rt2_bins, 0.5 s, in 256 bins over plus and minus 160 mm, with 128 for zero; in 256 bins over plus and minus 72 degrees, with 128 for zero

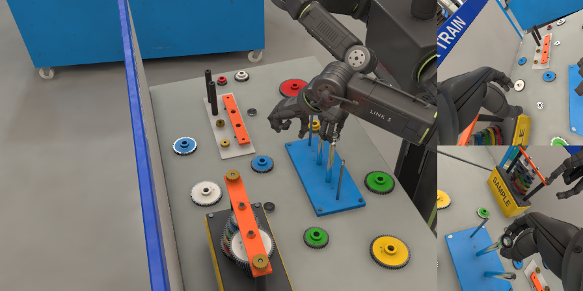R 340 159 199, 0 -1 -100, 87 50 0, 25, tips 12 20 104, 20 59 105, 5 57 105, -9 36 47, -18 35 43. L 481 219 304, 0 0 -100, -70 71 0, 42, tips 13 -12 105, 20 -66 105, 5 -66 105, -8 -34 56, -18 -33 50. Base. Camera 756 980 1047, -10 -71 -70, -97 21 -8

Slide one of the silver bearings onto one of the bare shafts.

0 128 128 128 128 128 128 223 128 127 128 128 129 128 128 129 128 128 128 128 128 128 128 128 128 128 128 128 128 123 128 128 128 128 128 128 128 128 128 128 128 128 128 128 128 128 128 128
